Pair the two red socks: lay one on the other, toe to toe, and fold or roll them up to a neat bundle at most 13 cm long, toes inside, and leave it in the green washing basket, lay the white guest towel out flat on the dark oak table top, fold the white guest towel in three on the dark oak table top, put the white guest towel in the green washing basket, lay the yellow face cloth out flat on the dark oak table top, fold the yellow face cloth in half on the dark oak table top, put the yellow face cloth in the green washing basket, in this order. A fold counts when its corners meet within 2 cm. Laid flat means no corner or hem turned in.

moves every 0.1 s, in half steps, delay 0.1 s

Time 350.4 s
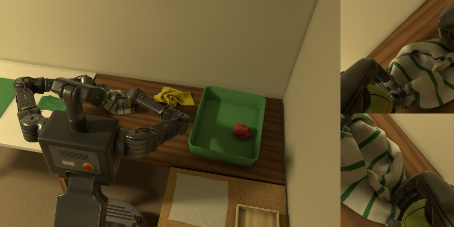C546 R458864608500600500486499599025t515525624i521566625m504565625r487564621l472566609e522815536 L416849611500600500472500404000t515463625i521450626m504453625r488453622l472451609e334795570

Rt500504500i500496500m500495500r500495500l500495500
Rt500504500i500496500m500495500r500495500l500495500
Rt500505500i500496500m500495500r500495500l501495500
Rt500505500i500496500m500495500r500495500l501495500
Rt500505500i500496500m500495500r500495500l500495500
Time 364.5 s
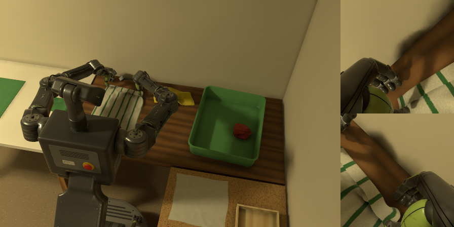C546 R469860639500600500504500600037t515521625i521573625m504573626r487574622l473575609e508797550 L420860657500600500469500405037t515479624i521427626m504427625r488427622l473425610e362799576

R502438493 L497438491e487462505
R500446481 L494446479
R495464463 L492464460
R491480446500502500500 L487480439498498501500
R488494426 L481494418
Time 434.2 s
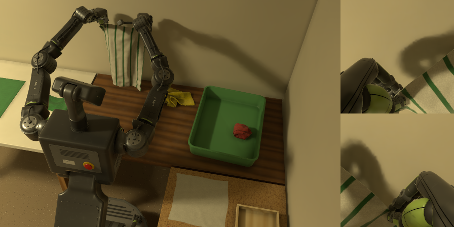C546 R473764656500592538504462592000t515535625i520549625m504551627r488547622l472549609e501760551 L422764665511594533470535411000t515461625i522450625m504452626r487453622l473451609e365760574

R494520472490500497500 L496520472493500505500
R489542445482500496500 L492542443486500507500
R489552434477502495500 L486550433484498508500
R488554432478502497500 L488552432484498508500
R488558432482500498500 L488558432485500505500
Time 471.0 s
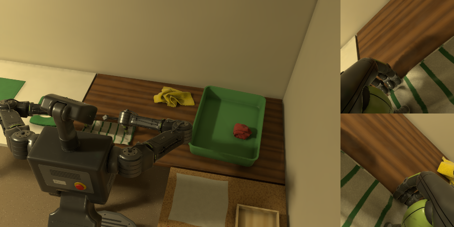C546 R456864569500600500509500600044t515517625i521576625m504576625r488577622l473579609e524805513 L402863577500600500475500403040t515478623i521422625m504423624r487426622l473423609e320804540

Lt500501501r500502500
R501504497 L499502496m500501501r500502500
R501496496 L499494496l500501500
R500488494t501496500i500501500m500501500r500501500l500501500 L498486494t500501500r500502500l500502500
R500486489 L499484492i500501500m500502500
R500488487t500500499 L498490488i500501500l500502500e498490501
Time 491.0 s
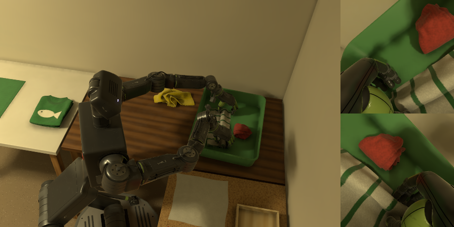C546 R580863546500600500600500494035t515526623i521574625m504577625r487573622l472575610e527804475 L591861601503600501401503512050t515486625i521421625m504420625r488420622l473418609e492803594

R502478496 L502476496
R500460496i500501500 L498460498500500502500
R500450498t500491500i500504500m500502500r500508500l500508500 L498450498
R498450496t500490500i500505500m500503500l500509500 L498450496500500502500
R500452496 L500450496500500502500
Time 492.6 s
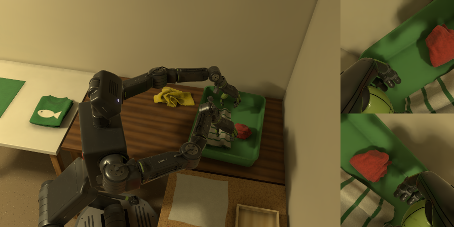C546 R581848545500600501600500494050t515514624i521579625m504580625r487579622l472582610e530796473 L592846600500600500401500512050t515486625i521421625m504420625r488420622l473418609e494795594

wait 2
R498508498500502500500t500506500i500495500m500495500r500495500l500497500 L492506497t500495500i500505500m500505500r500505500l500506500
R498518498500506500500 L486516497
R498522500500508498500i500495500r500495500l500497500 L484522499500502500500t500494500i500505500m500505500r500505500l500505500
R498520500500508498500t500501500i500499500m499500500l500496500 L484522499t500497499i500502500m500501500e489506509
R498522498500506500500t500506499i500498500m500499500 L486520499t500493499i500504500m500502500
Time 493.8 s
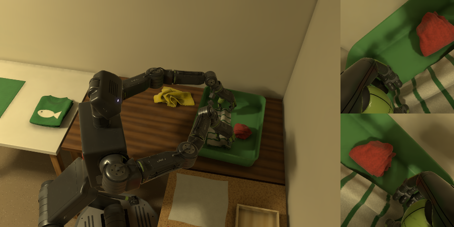C546 R581857545500600500599500486034t515524624i521572625m504574625r488574622l472576610e526801477 L588855600500600500401500514032t515475624i521429625m504427625r488427622l473424609e490799598

R498520496t500498500 L498518496i500499500
R498518498 L498518496
R498510498 L498512498
hold
hold
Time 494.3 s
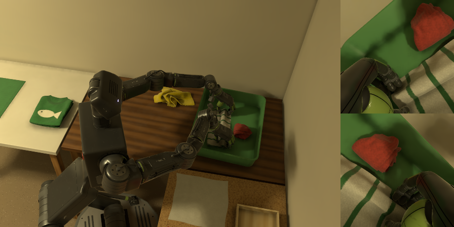C546 R581862546500600500599500486037t515521624i521573625m504573625r488574622l472576610e525803478 L588861600500600500401500514037t515479624i521427625m504427625r488427622l473424609e490802596

hold
R498500496
L496498498
R498500498 L496500498
L498502498
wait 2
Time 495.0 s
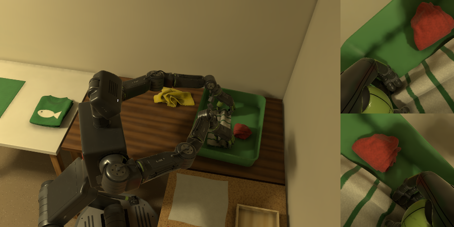C546 R581862546500600500599500486037t515521624i521573625m504573625r488574622l472576610e525803479 L588861600500600500401500514036t515479624i521427625m504428625r488427622l473424609e490803596

hold
Rt499494500i500505500m500507500r500505500l500505500 Lt500509500i500490500m500489500r500491500l500494500
R500500496t499493500m500508500 L502500496i500488500m500487500
Rt499493500m500508501 L504500496i500488500m500487500l500494500
R502500496t500495500 L504498496i500492499m500491500l500496500
L502498496
R500500498 L502498496i500499500m500498501
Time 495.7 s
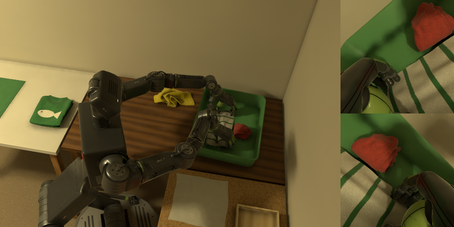C546 R582863545500600500599500486049t515515624i521578625m504579625r487578622l472581610e525803479 L589862600500600500401500514058t515487624i521415625m504415625r488418622l472417609e492803595

R500500498 L504498496i500504501
R500500498t500499500m500501500 L504498496t500495500i500504501r500502500l500502500
Rt501504500i500499500m500499500r500495500l500495500 Lt501490499i500505500m500501500
R500498498t501509499i500496500m500498500 L498496498t501487499i500506500m500502500
R500480498t501514499i500494500m500497500 L498478498i500506500m500503500r500502500l500502500
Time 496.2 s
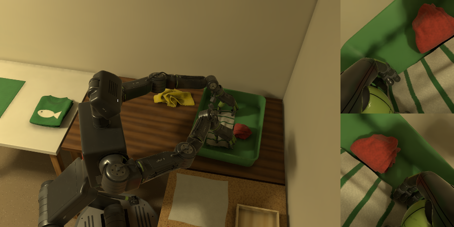C546 R582863545500600500599500486050t515513624i521577625m504579625r488578622l472580610e525803479 L590862600500600500401500514053t515484624i521417625m504415625r488419622l472417609e493803593

R498458496m500497500r500497500l500498500 L498458498t500496500m500503500r500503500l500503500
R498446496t499495500i500504500m500501500r500504500l500504500 L498446498m500503500r500504500l500504500
R498446496t499491501m500501500r500505500 L496444496t499513501i500496500m500501500r500497500l500496500
R498446498e506466502 L496444496l500496500
R498450498 L498450498l500496500
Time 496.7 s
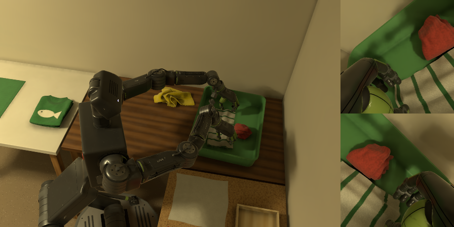C546 R583853545500600500599500486043t515519624i521576625m504578625r487576622l472579610e527799477 L591852600500600500401500514043t516478624i521422625m504418625r488422622l472420609e492798595

R498468496 L498470498
L498488496
hold
hold
R505472492 L499472486
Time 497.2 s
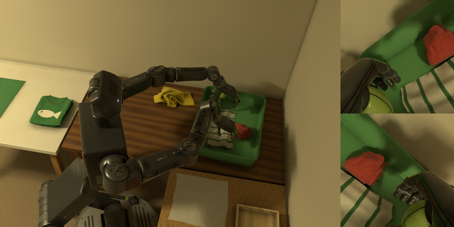C546 R583846545500600500599500486047t515516624i521578625m504578625r487578622l472580610e528794477 L591846600500600500401500514055t515488624i521418625m504418625r488418622l472416609e492795596

R511446485 L500450474500498500500
R520444475 L499448460500492500500e498474504
R526458470500498498500t500502500r500498500l501498500 L500462450500486500500t500494500i500505500m500505500r500505500l500505500e502476502
R537476463500494498500t501507499i500498500m500499500 L503478436500478500500e504482496
R543490457502492498500t500502500i500497500m500498500 L506490424500472500500t500494500i500505500r500505500l500505500e509488489
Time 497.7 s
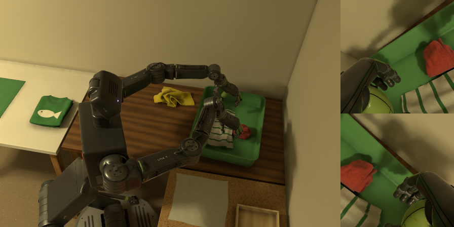C546 R587837541501600500599499487046t515516624i521578625m504578625r487578622l472579610e530790473 L591836592500600500400500509053t515487624i521419625m504419625r488419622l472417609e491790597

R546496453502490498500t500504500i500498500m500499500 L506496418500468500500t500496500i500505500m500505500r500505500l500505500e520486479
R546498453500490498500t500498500i500499500m500499500 L506498416500466500500t500496500i500505500
R548498453500492496500 L506496414500466500500t500499500i500501500m500500501r500503500
R548498453502492496500 L504498416500464500500t500494499i500503499m500501500
R546498453502490498500 L504498418500464500500t500499500i500502500
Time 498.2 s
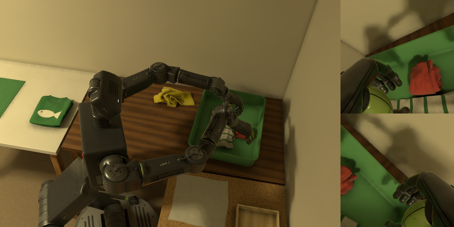C546 R600836529502600501600498495041t515520624i521576625m504576625r488576622l473578610e534790463 L593836571500600500402500479038t515480624i521427625m504426625r488426622l472425609e496787592

R543498455502492498500 L506496422500468500500t500495499i500504499m500502499
R526496472500496498500 L504496452502480500500t500499500i500500501m500501500
R507496488500498498500 L499498482t500501500i500499500
L496498500
hold
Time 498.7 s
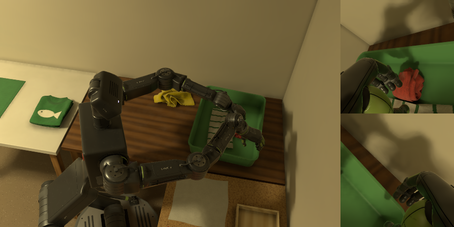C546 R609836521504600502600496501042t515519624i521576625m504576625r488576622l473578610e536790457 L594836556500600501409500458033t515476624i521429625m504427625r488427622l472425609e503786581

hold
hold
R498498500
hold
L498498500
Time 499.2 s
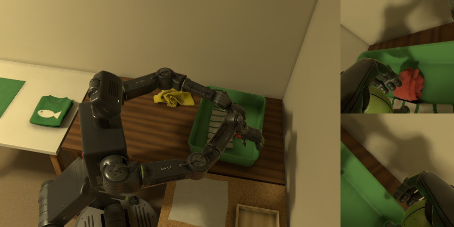C546 R609836521504600502600496501042t515519624i521576625m504576625r488576622l473578610e536790457 L594836556500600501409500458035t515478624i521428625m504427625r488427622l472425609e503786581

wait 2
L498498498
B500500502
B500499510
B500499522
B499498534
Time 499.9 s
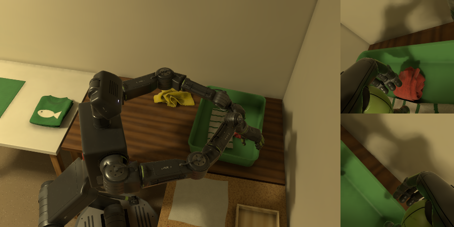C546 R609836523504600502600496502042t515519624i521576625m504576625r488576622l473578610e536790458 L594836558500600501410500457035t515478624i521428625m504427625r488427622l472425609e502786582

B499497545
B499497554
B499497562
B498496568
B498495574
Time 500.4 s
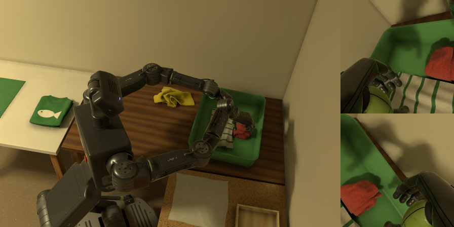C546 R600836551503600503598496520042t515519624i521576625m504576625r488576622l473578610e540790475 L579836583500600501419500442035t515478624i521428625m504427625r488427622l472425609e484786591

B499495578
B499495577
B499495577
B499496575
B499496571
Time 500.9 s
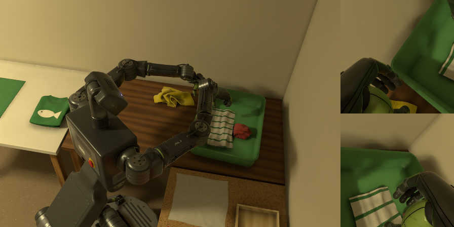C546 R575836593502600504588496547042t515519624i521576625m504576625r488576622l473578610e540790502 L546836617500600500439500421035t515478624i521428625m504427625r488427622l472425609e453786597

B498496565
B498497558
B499497550
B500497540
L501498499500500500500 B500498529
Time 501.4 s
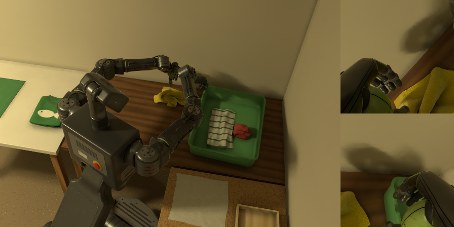C546 R546835620502600504575496566042t515519624i521576625m504576625r488576622l473578610e533790524 L512836637500600500459500409035t515478624i521428625m504427625r488427622l472425609e427786596

B499499517
hold
hold
hold
hold
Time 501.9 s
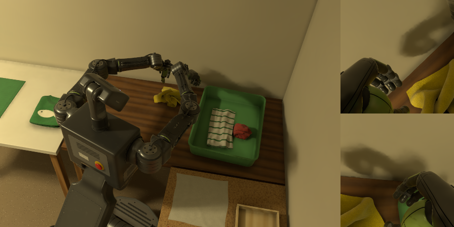C546 R538836626501600504571496571042t515519624i521576625m504576625r488576622l473578610e531790529 L504836641500600500464500407035t515478624i521428625m504427625r488427622l472425609e421786595

hold
hold
R500520494 L500520506
R505544493500498500500 L502544514
R506558495 L503556519500498500500
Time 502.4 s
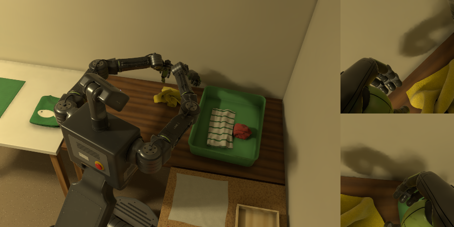C546 R539836626501600505571496571042t515519624i521576625m504576625r488576622l473578610e531791529 L504836641500600500464500407035t515478624i521428625m504427625r488427622l472425609e421787595

R504554496 L504552520
R502554493500498500500 L503552519
R502552493 L502550517501498499500
R503550492 L502548514
R503542495 L502542511
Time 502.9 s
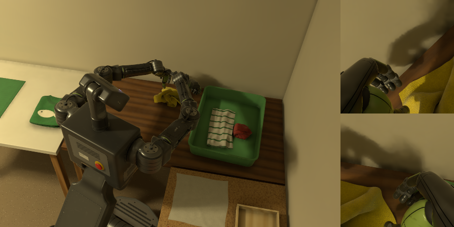C546 R540851625501600504570496572042t515519624i521576625m504576625r488576622l473578610e531800528 L505851647500600500465500406035t515478624i521428625m504427625r488427622l472425609e426795592

R502534496 L501534507
R499528496500498500500 L500526503500498500500
R500522497 L500520500
R500516497 L499518499
R499508496
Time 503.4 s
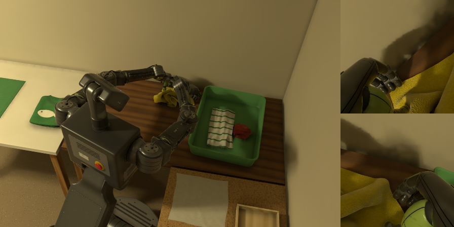C546 R541863624501600504569496572042t515519624i521576625m504576625r488576622l473578610e530805528 L506862649500600500466500406035t515478624i521428625m504427625r488427622l472425609e430800590

L497504497
Rt500499501
Lt500501501i500499501
Rt500503500i500495500m500495500r500494500l500497500 Lt500496501i500503501m500504501r500505500l500505500
R500504497t500504500 Li500504500
Rt500505500m500495500r500494500 Lt500494500i500506500m500505500r500505500l500505500
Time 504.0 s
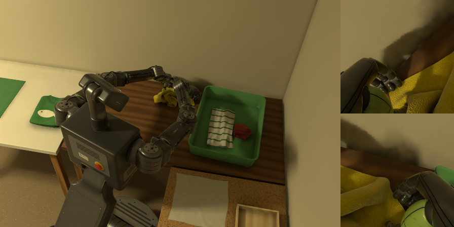C546 R541863624501600504569496572040t515520624i521575625m504575625r488575622l473577610e529805528 L506863650500600500466500406035t515478625i521429626m504428625r488428622l472426609e431801589

R501504499i500495500m500495500r500494500l500497500 Lt500493500i500506500m500506500r500505500l500505500
Rt500504500m500495500r500494500 Lt500493500i500505500m500506500r500505500l501505500
Rt500505500i500495500m500495500r500494500l500497500 Lt500494500i500506500m500505500r500505500l501506500
Rt500505500i500495500m500495500r500494500l500496500 Lt500493500i500506500m500505500r500505500l500506500
Rt500506500i500495500m500495500r500494500 Lt500493499i500506500m500505500r500505500l500505500
